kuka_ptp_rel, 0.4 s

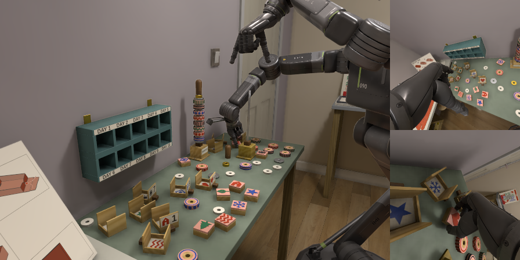R joints 87 38 -125 69 83 -90 130, 444 -407 20, -30 6 -95, -19 -98 0, 25, tips 15 17 124, 15 72 125, 7 44 73, -10 40 64, -21 39 58. L joints 102 13 -63 81 60 -104 58, 541 20 450, 0 0 -100, -100 0 0, 72, tips 15 12 123, 15 -105 124, 6 -43 74, -10 -40 66, -21 -39 59. Torso joints 307. Base. Camera 855 898 499, -15 -95 -29, -99 16 -1

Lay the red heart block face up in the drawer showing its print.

R: PTP_REL {A1 6.32, A2 3.26, A3 0.84, A4 6.61, A5 0.60, A6 -5.37, A7 0.54}
R: GRIP(9.7)
R: SET_thumb({thumb_x 0.2, thumb_y 4.6, thumb_z -1.4})
R: SET_index({index_x 0.7, index_y -3.7, index_z -0.7})
R: SET_middle({middle_x 0.0, middle_y 0.1, middle_z -2.8})
R: SET_ring({ring_x 0.1, ring_y -0.1, ring_z -3.2})
R: SET_little({little_x 0.4, little_y 1.1, little_z -2.3})
L: PTP_REL {A1 -0.02, A2 0.05, A3 0.02, A4 0.12, A5 0.01, A6 -0.03, A7 0.05}
L: GRIP(71.6)
